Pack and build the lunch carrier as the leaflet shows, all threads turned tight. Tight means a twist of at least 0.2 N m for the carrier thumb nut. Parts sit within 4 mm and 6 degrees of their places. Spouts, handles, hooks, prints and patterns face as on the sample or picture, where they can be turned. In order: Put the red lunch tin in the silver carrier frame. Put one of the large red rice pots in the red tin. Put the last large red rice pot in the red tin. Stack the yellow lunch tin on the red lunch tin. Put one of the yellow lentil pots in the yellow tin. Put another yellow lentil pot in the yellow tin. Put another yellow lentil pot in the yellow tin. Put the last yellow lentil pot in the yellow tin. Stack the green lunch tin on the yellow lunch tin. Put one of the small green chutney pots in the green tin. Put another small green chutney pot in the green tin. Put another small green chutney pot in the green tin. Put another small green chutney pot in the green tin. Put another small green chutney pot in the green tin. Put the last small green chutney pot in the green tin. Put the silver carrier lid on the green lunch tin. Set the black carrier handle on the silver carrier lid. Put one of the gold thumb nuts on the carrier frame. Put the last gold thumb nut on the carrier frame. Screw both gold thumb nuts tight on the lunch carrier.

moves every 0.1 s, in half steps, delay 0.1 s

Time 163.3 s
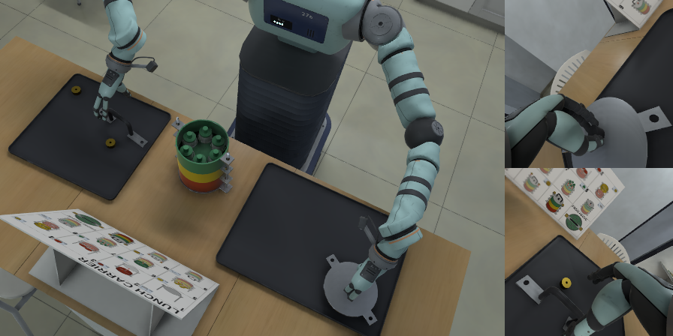C560 R426756444500600500439500421081t513490603i520587605m506590605e422688532 L580769327500600501556499583013t513474605i520449605m506448605e624728412

Rt500511501i500489500m500487500 L500478504
Rt500514501i500489500m500487500 L499458506
Rt500512500m500487500 L495436510
Rt500512500i500493499m500487500 L486418517
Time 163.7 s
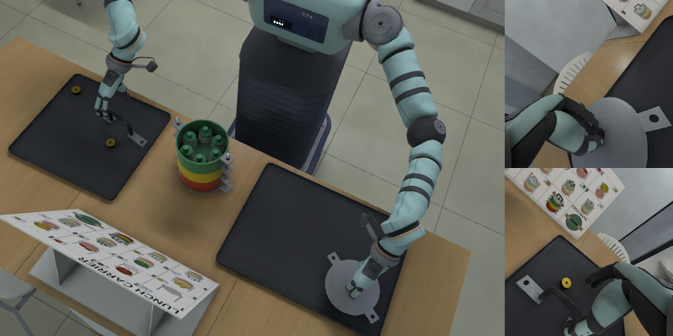C560 R426756444500600500439500421062t513502605i520576606m506577605e422688532 L580763327500600501556499583013t513474605i520449605m506448605e625726412

Rt500512500i500489500m500488501 L475406525
Rt500513500i500488500m500488500 L462408536500498500500
Ri500488500m500495500 L449420547500496500500
Rt500503500i500495500m500495500 L439434558500492500500
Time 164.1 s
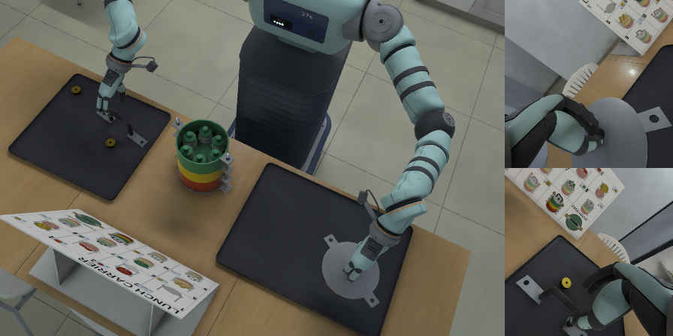C560 R426756444500600500439500421036t513516605i520565605m506563605e422688532 L573745333500600500555500583013t513474605i520449605m506448605e627719411

Rm500499500 L433448563500488500500
Rt500503499i500499499m500496499 L428460567500486502500
Rt500501500i500498500m500498500 L424468568500488502500
Rt500503500i500498500 L424472570502490500500
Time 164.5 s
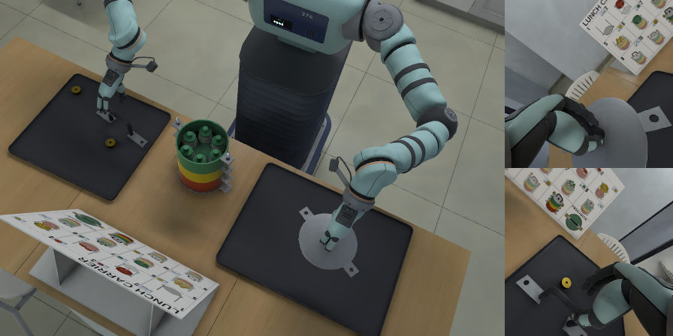C560 R426756444500600500439500421029t513519604i520560605m506560605e422688532 L558735347500600499547501588013t513474605i520449605m506448605e626714411

Rt500506499i500497500m500498500 L424474570502492500500
Rt500501500i500499500m500501500 L424474570500492500500
Rt500499500m500501500 L426472571500490500500
Ri500501500m500501500 L426472571500490502500
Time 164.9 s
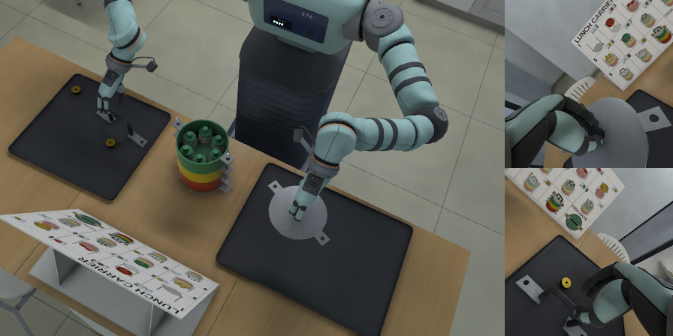C560 R425756444500600500439500421024t513522604i520558605m506559605e422688532 L541730362501600499541500591013t513474605i520449605m506448605e618710408

L426472569502490502500
L426472569502490500500
L424472570500490500500
L424474570500492500500
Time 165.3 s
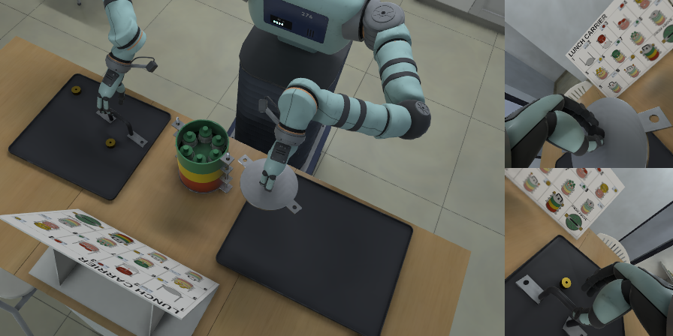C560 R425756444500600500439500421027t513520604i520559605m506559605e422688532 L524725377501600500534500594013t513474605i520449605m506448605e605704407

L426472569500492500500
L428472569500490502500
L428472571500490502500
L428474569500490502500
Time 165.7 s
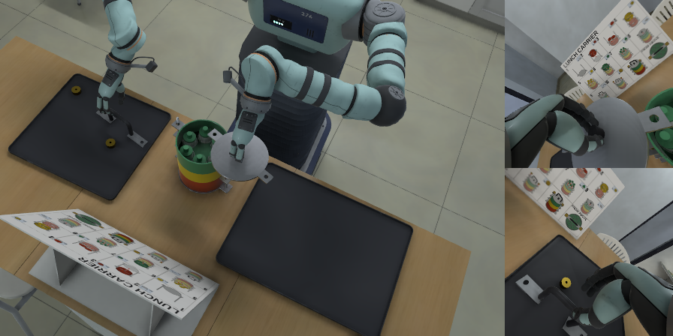C560 R425756444500600500439500421027t513520604i520559605m506559605e422688532 L507720392501600499527501596013t513474605i520449605m506448605e588695409

L431476565500490502500
L439486558500490500500
L450502551500492500500
L462522538e451516521
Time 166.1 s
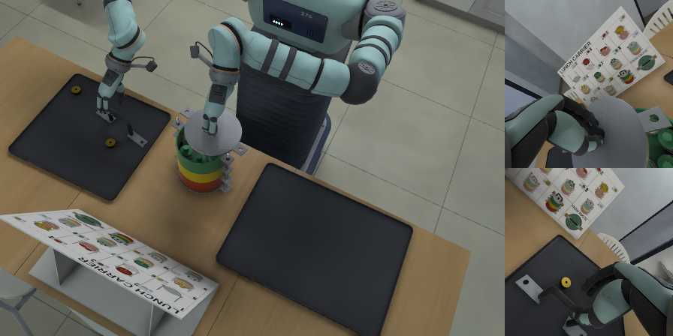C560 R425756444500600500439500421027t513520604i520559605m506559605e422688532 L491717405501600499519501598013t513474605i520449605m506448605e571686416

L475540525
L488544515
L497534508
L502518504
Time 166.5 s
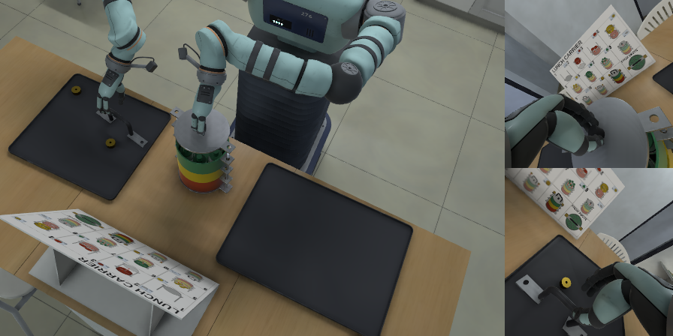C560 R425756444500600500439500421027t513520604i520559605m506559605e422688532 L486725410501600499518501598013t513474605i520449605m506448605e564690419

L504506502
hold
hold
hold
hold
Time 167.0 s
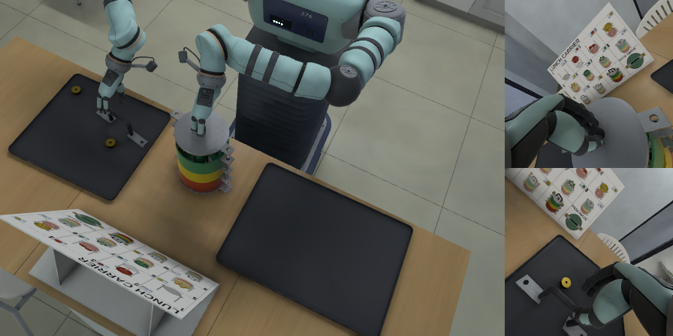C560 R425756444500600500439500421027t513520604i520559605m506559605e422688532 L486728410501600499519501598013t513474605i520449605m506448605e564692418

L504494500
R504496500 L506494499
hold
R504496500
hold
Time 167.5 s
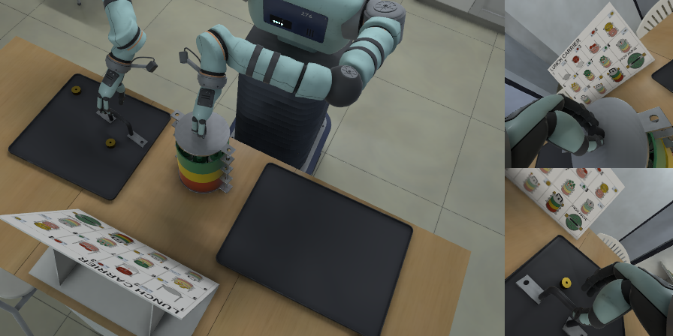C560 R426756444500600500439500421027t513520604i520559605m506559605e422688532 L486727410501600499519501598013t513474605i520449605m506448605e564692418

hold
L504502502502498500500
L504508502
L502510500
L502510500
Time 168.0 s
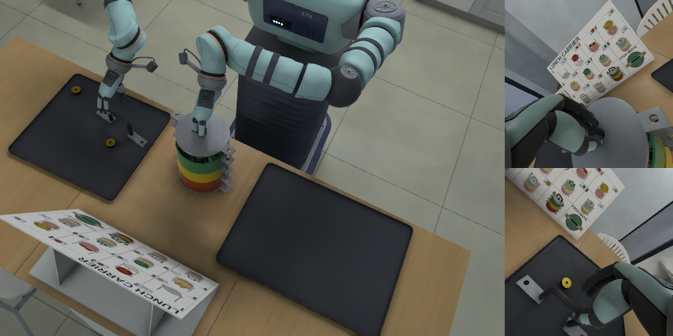C560 R426756444500600500439500421027t513520604i520559605m506559605e422688532 L486729410501600500518500598013t513474605i520449605m506448605e564693418

L504510502
L504508502
L504504502
hold
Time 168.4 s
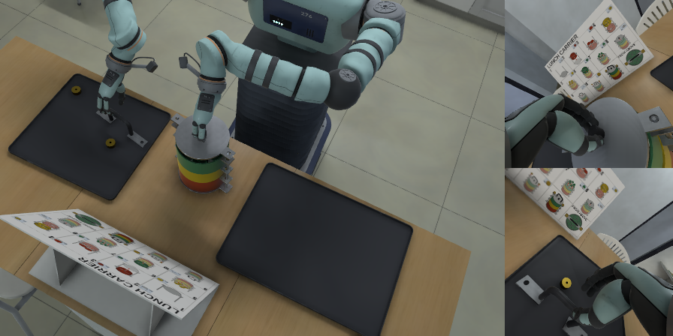C560 R426756444500600500439500421027t513520604i520559605m506559605e422688532 L486732410501600500518500598013t513474605i520449605m506448605e564694418

hold
hold
L502504500502502502500
L502512498
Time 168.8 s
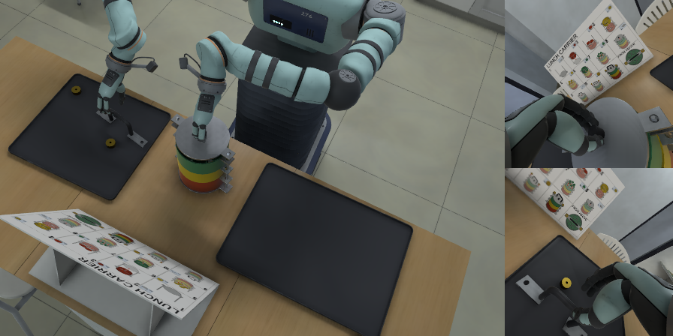C560 R426756444500600500439500421027t513520604i520559605m506559605e422688532 L486732410500600500518500598013t513474605i520449605m506448605e564695418

L502514500
L502510500500502500500t500493498i500502499
L504504502t500498500i500501500m500502500
L504500502t500501500i500499500m500499500
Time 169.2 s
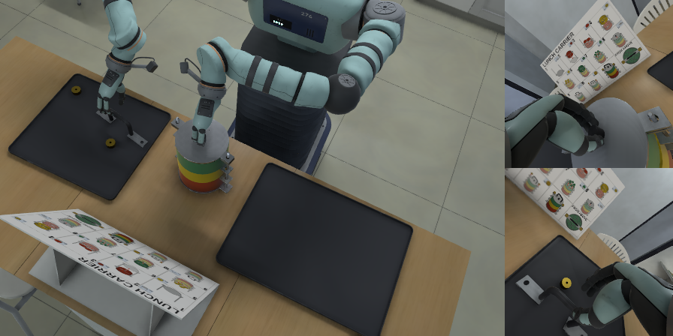C560 R426756444500600500439500421027t513520604i520559605m506559605e422688532 L486736410500600501519499598013t513474605i520449605m506448605e564697417

Lt500501500i500499500m500498500
Lt500502500i500498500m500498500
Lt500502500i500497500m500497500
Lt500503500i500497500m500497500
Lt500502500i500497500
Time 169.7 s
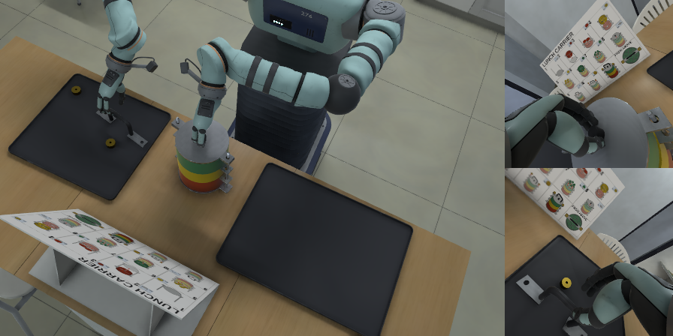C560 R426756444500600500439500421027t513520604i520559605m506559605e422688532 L486736410500600501519499598019t513477605i521446605m506445606e564698417

R504498500 L504494500
R504504500 L506484501
R504516500 L510472499
R504528500500498500500 L521462496
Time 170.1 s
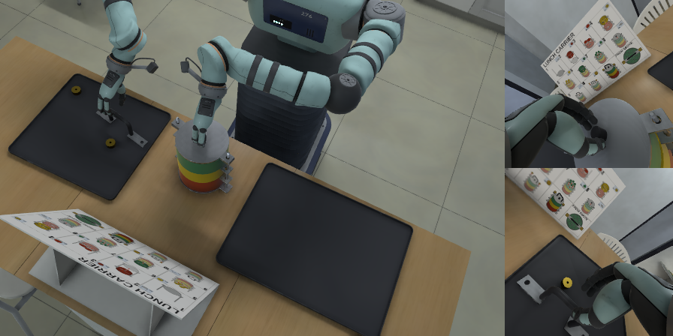C560 R426758444500600500439500421027t513520604i520559605m506559605e422688532 L487734410500600501519499598022t513478605i521444605m506443606e565697417

R504532500t500504500i500496500m500496500 L533464493500504500500
R502524500t500505500m500495500 L543476491500514500500e541508478
R502514500i500496500 L556486486500522500500
Rt500504500i500496500m500495500 L575490480500528500500
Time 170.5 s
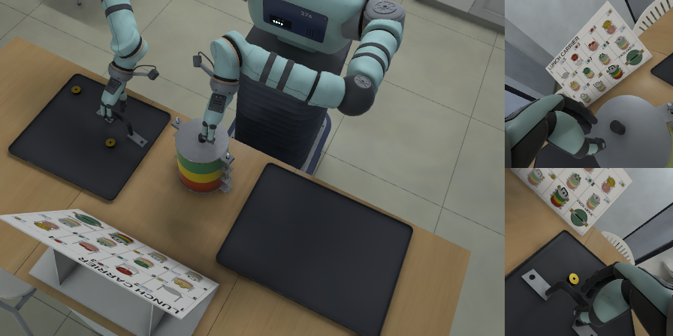C560 R426764444500600500439500420020t513523604i520556605m506556605e422690529 L494728408500600501526499596022t513478605i521444605m506443606e571694414

R504498502t500504500i500496500m500495500 L589492477500530500500
Rt500504500i500496500m500495500 L597494476500530500500
Rt500504500i500495500m500495500 L599494474500530500500e610540484
Rt500504500i500495500m500495500 L600492472500532498500e609542494
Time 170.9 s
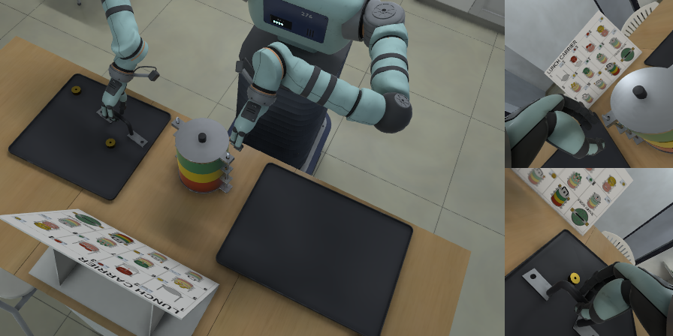C560 R426765444500600500439500421011t513527604i520551605m506550605e422691529 L513727402499600500547500588022t513478605i521444605m506443606e593700407

Rt500499500i500495500m499500500 L600492472500532498500
Rt500502499i500499499m500499499 L600494472500530498500
Rt500508497i499498499m500497498 L597494474500530498500
Rt501514495i499496498m500494497 L587494477500528500500
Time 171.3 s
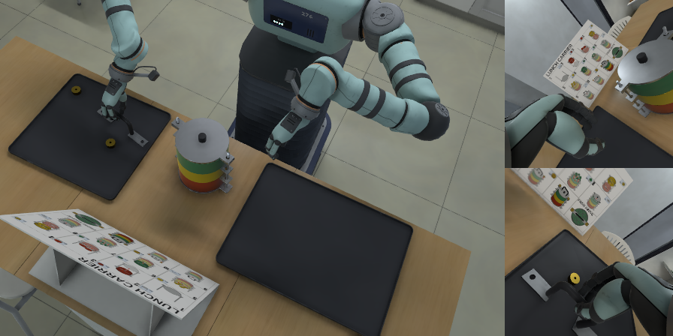C560 R426765444500600500439500421009t513527605i520549605m505549605e422691529 L534726396500600500567500574022t513478605i521444605m506443606e618707408

R502492500t501515495i499495498m499493497 L570494481500522500500
R500480500t501513496i499494498 L548496487500514498500
R500472502 L527496495500508500500e517512508
R502468502e504486498
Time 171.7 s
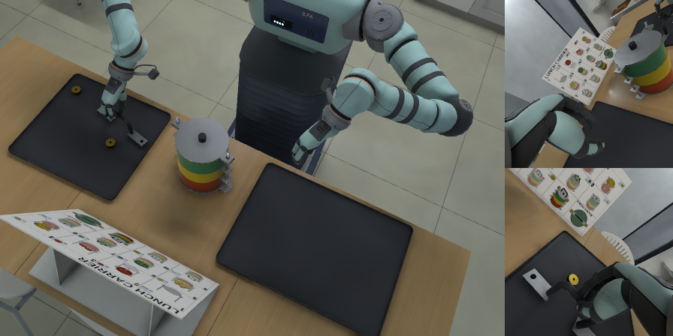C560 R426762444500600500439500421006t513530604i520549605m505548605e422690530 L548726392500600499577501564022t513478605i521444605m506443606e634709413

R502472502
R500482502
hold
hold
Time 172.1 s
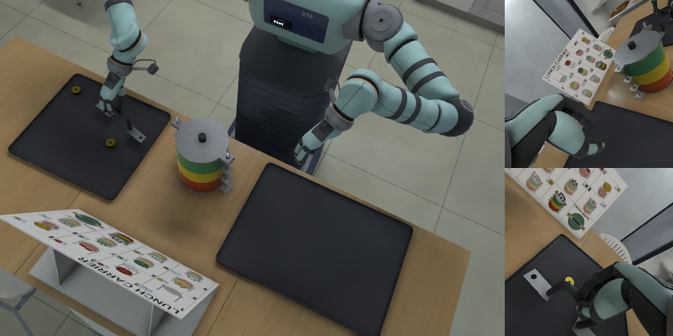C560 R426758444500600500439500420006t513530604i520549605m505548605e422688531 L548726392500600499578501563022t513478605i521444605m506443606e635711414

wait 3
L502498502
hold
hold
R500486502
R502470502
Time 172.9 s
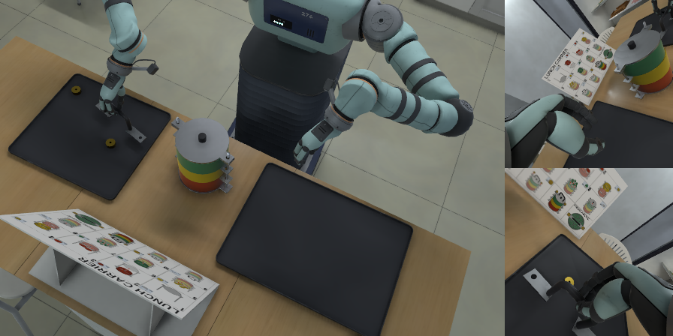C560 R426758444500600500439500421006t513530604i520549605m505548605e422688531 L548726392500600499578501563022t513478605i521444605m506443606e635711414

R502448502
R504426500
R508408497
R517400492
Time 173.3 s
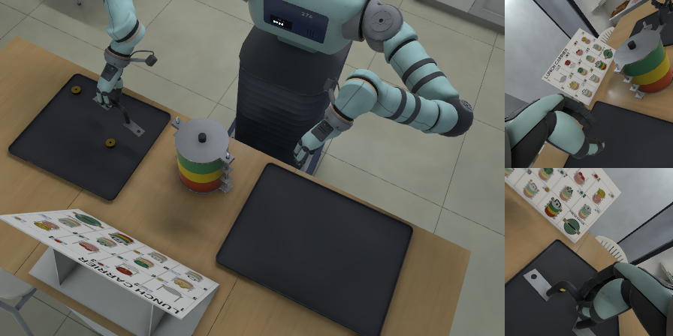C560 R426748444500600500439500421006t513530604i520549605m505548605e423685534 L548726392500600499578501563022t513478605i521444605m506443606e635711414

R530400485
R541406478
R556418470
R568430463500498500500e514466441
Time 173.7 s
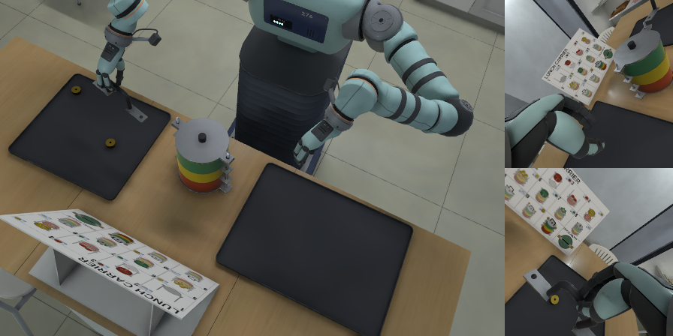C560 R432727441500600500439500421006t513530604i520549605m505548605e425680532 L548726392500600499578501563022t513478605i521444605m506443606e635711414

R577442458500496500500
R581454456
R585462455498498500500
R585468455498498500500
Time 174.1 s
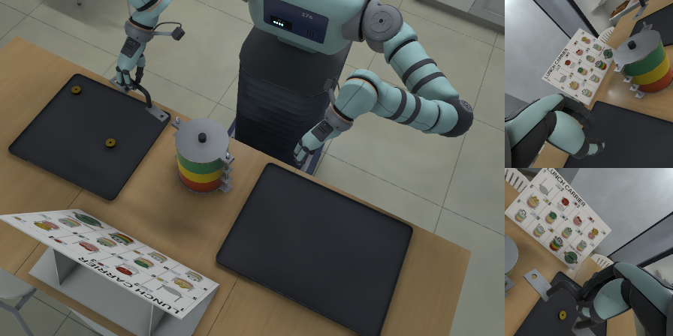C560 R448715431500600500441500419006t513530604i520549605m505548605e428673518 L548726392500600499578501563022t513478605i521444605m506443606e635711414

R586468453498496498500
R588468453
R585470455
R581474456500498500500
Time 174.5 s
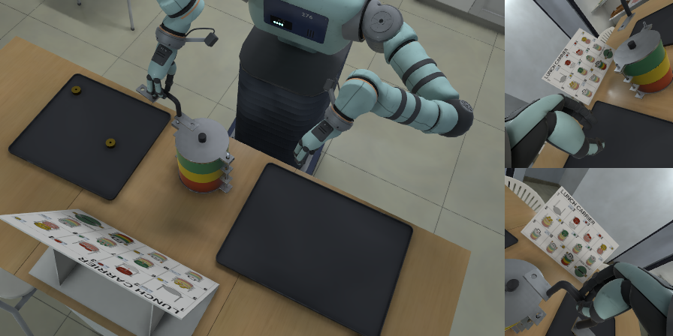C560 R467708421501600500442500418006t513530604i520549605m505548605e437667502 L548726392500600499578501563022t513478605i521444605m506443606e635711414

R571490461498496500500
R558510470
R538530480
R523544488
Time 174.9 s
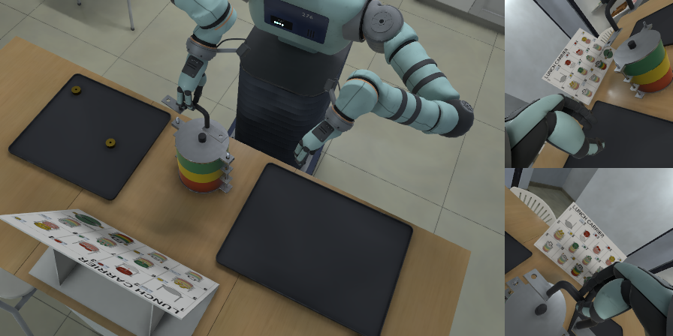C560 R483707412501600500444500417006t513530604i520549605m505548605e447665489 L549726392500600499578501563022t513478605i521444605m506443606e635711414

R510540497
R504526500
R502512504
R500502504
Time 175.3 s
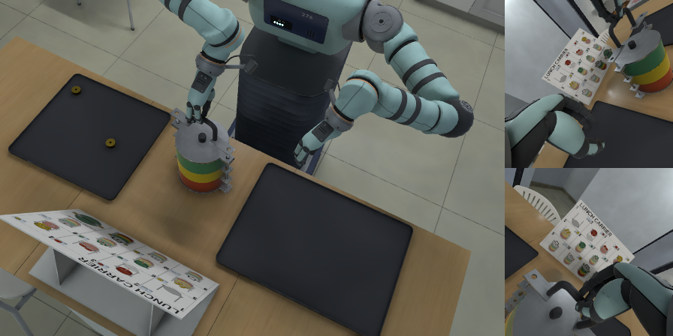C560 R486716409501600499444500417006t513530604i520549605m505548605e448668485 L548726392500600500578501563022t513478605i521444605m506443606e635711414

hold
hold
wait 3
R498496504
hold
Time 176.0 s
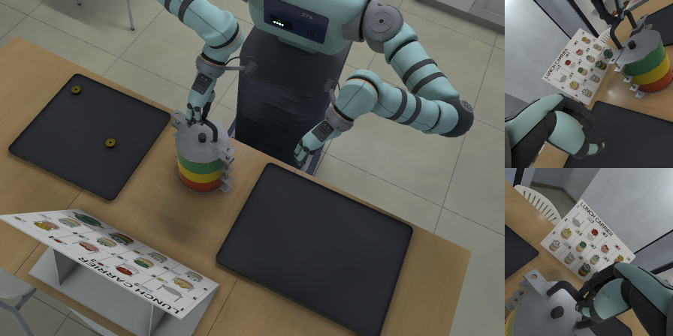C560 R486716410501600499444500417006t513530604i520549605m505548605e448668485 L548726392500600500578501563022t513478605i521444605m506443606e635711414

Rt500511496i499493497
hold
hold
R500500502500498500500
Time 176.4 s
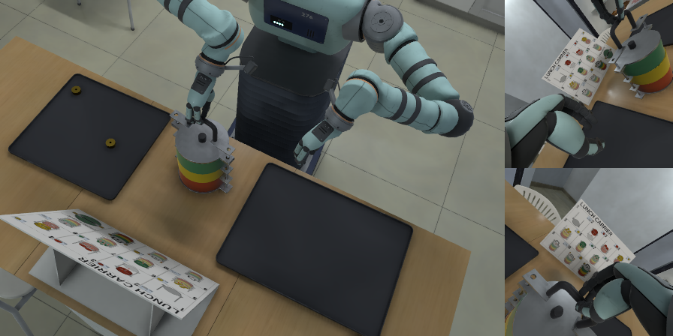C560 R486716410501600499444500417006t512529604i520548605m505548605e447668485 L548726392500600499578501563022t513478605i521444605m506443606e635711414

R500506502498496500500
R500510502498496500500
R500512502
R502514504
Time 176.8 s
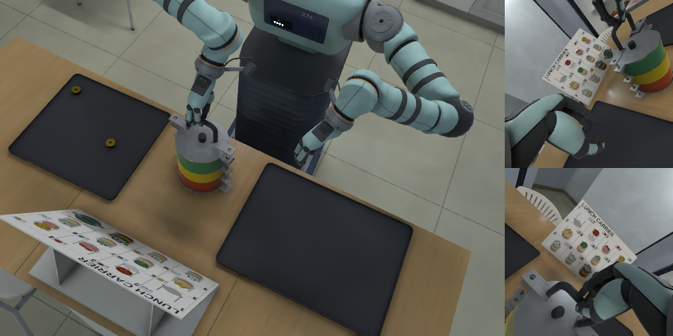C560 R486718409501600498446499416006t512529604i520548605m505548605e447669485 L548726392500600499578501563022t513478605i521444605m506443606e635711414

R502512504t501512496i499495498
hold
hold
hold
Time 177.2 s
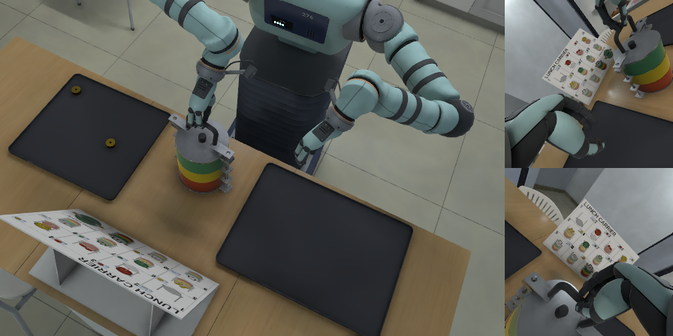C560 R487720409501600498446499416006t513529604i520548604m505548605e446670484 L549726392499600499578501563022t513478605i521444605m506443606e635711414

R496496504
R496490504
R496484504 L498496504
R498478504
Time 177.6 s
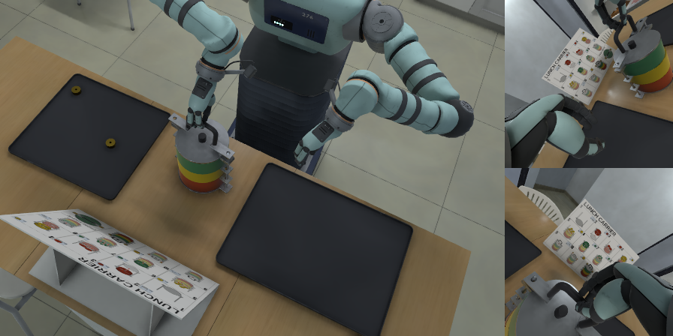C560 R486720409501600499446499416006t513529604i520548604m505548605e446670485 L549726392500600500578501563022t513478605i521444605m506443606e635711414

R500478504
R502482504
hold
hold
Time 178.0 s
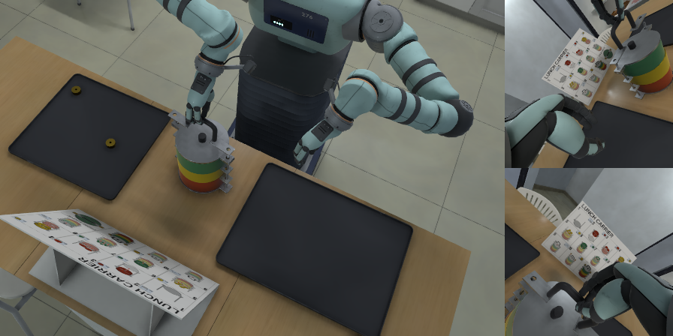C560 R486716410501600498446499416006t512529604i520548604m505548605e447668485 L548726392500600499578501563022t513478605i521444605m506443606e635711414

hold
R498496496500498498500
R497496490498498496500
R497498488499498494500
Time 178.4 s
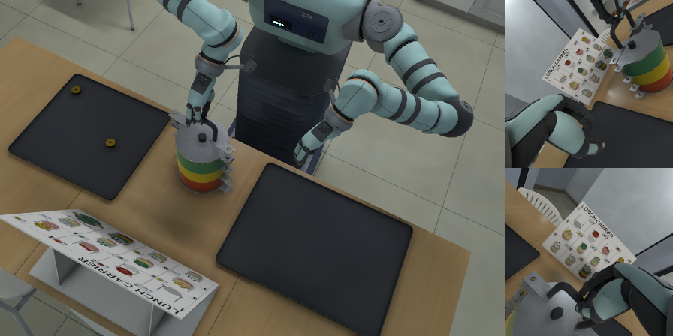C560 R486716409502600499446500416006t512529604i520548604m505548605e447669485 L548726392500600499578501563022t513478605i521444605m506443606e635711414

R497498488
R499496494500498498500
hold
hold
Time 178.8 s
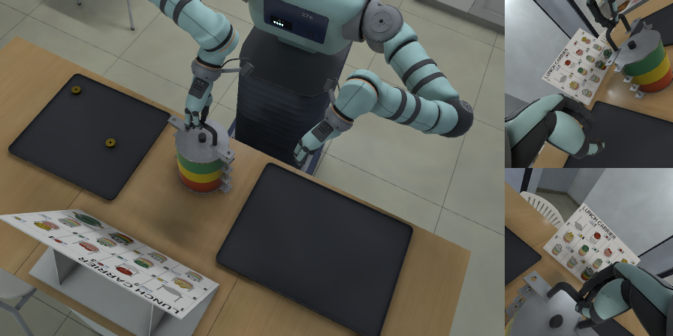C560 R486716406505600499447501415006t512529604i520548604m505548605e447670484 L548726392500600500578501563022t513478605i521444605m506443606e635711414

R497496508498498498500
R497496510498496498500
R495498512500496498500
R495498510500496498500
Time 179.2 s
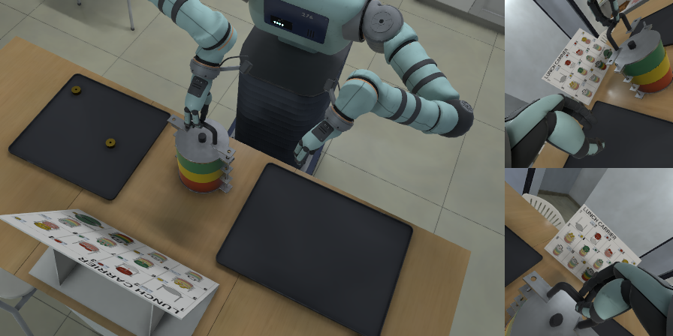C560 R486716407506600498449501414006t512529604i520548604m505548605e445670485 L548726392500600499578501563022t513478605i521444605m506443606e635711414

R497496508
hold
hold
hold
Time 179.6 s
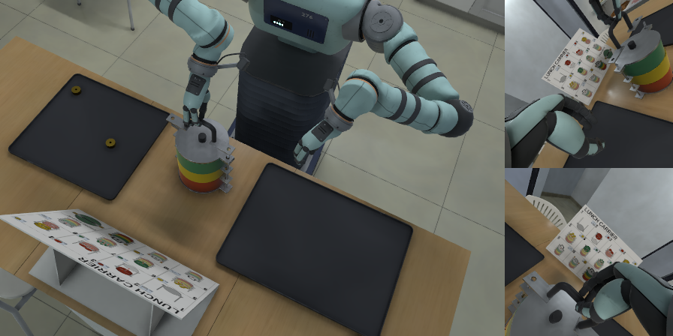C560 R485716408507600498450502413006t512529604i520548604m505548605e444671487 L548726392500600499578501563022t513478605i521444605m506443606e635711414

R502502504
R503506506502502500500
R503506508502504500500
R503508508
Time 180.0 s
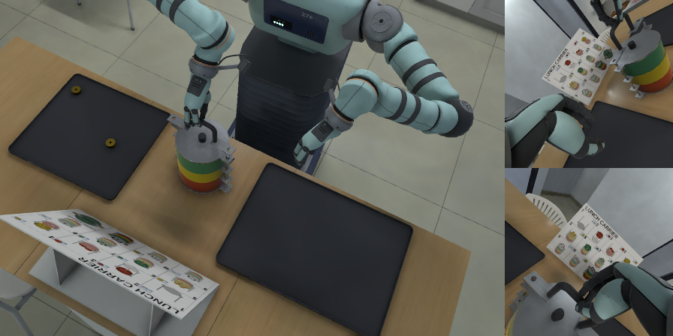C560 R485717409507600499449503414006t512529604i520548604m505548605e444671486 L548726392500600499578501563022t513478605i521444605m506443606e635711414

R501510506500502500500
R500512504
R500512502
R500514502
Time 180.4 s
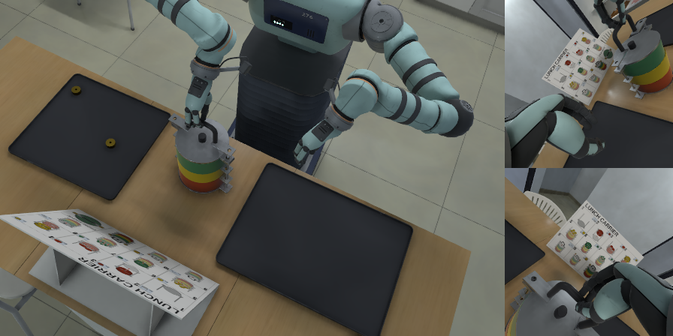C560 R486719409507600499448502414006t512529604i520548604m505548605e444672486 L548726392500600499578501563022t513478605i521444605m506443606e635711414

hold
hold
R498508502
R500500502i499496499
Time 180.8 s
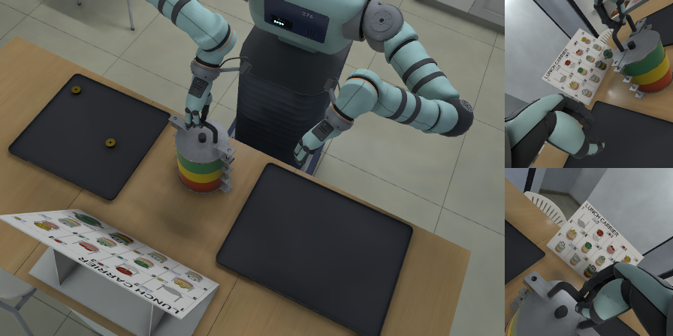C560 R486720409507600499448502414007t512528604i520548604m505548604e444672486 L548726392500600499578501563022t513478605i521444605m506443606e635711414

R500494502
R500488502
R500482504
R500480504
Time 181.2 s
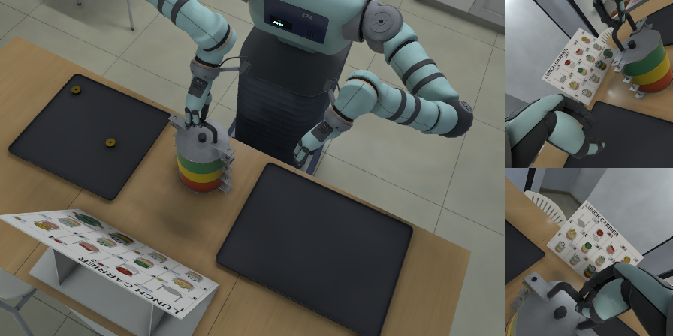C560 R486718409507600499448503414006t512529604i519548605m505548605e444671486 L548726392500600500578501563022t513478605i521444605m506443606e635711414

hold
hold
hold
hold
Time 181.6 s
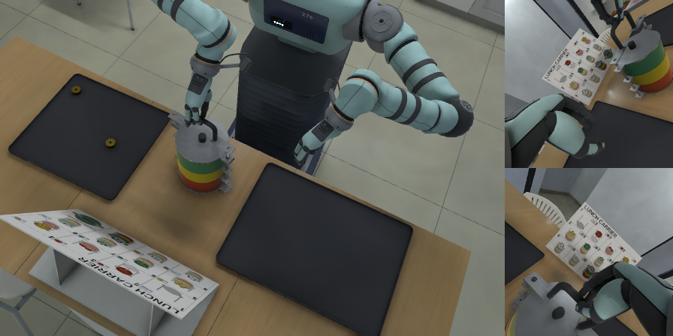C560 R486717409507600499448503414006t512529604i519548605m505548605e445670486 L548726392500600499578501563022t513478605i521444605m506443606e635711414

hold
R500500504496498500500
R500504504494496499500
R500510504
